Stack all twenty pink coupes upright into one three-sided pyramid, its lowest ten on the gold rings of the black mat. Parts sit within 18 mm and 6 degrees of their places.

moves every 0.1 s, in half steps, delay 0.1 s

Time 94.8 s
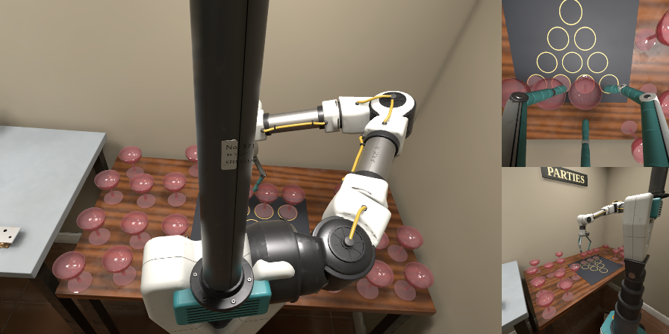C545 R507706439500600500414500551087t500450700i543525699m457525700e589608407

hold
hold
B500503501
B500512504
R496498499 B501524508
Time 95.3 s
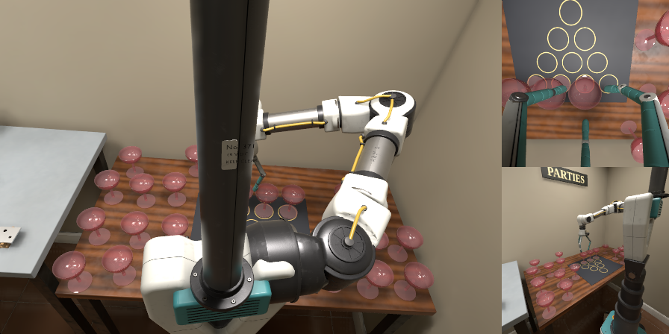C545 R506706438500600500414500551087t500450700i543525699m457525700e586608407

B502536512
B502547515
B502556518
B502561520
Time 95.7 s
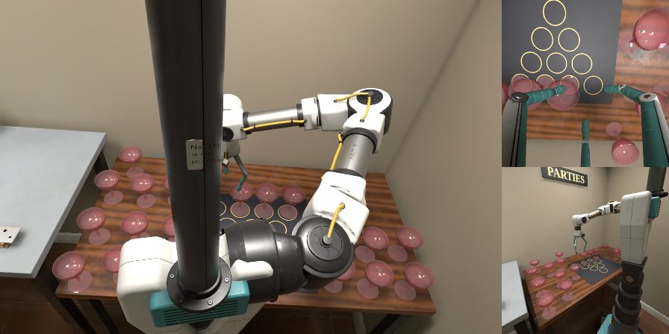C545 R480706436500600500412500547087t500450700i543525699m457525700e561607409

B502563522
B501563522
B501562522
B502558520
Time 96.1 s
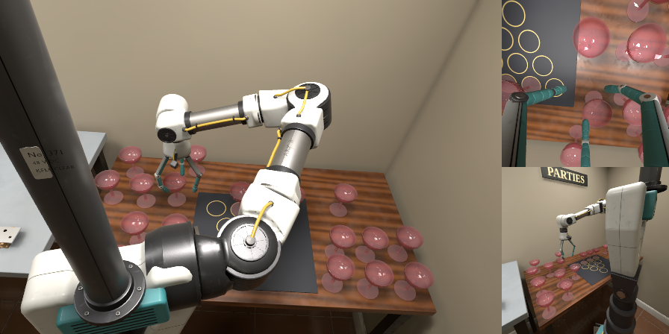C545 R447706431501600500409500541087t500450700i543525699m457525700e528607409

B502552518
B502544515
B501533512
B501521508
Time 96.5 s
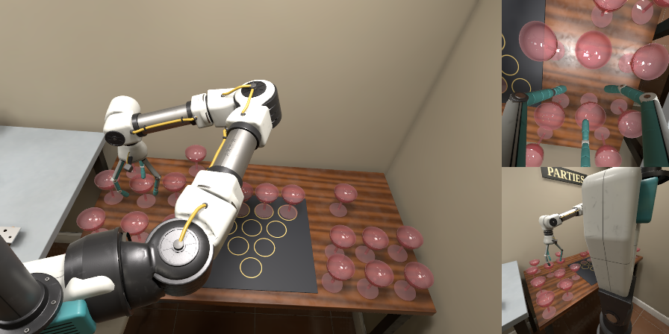C545 R418706425501600500407501536087t500450700i543525699m457525700e505608407

B500509503
hold
hold
hold
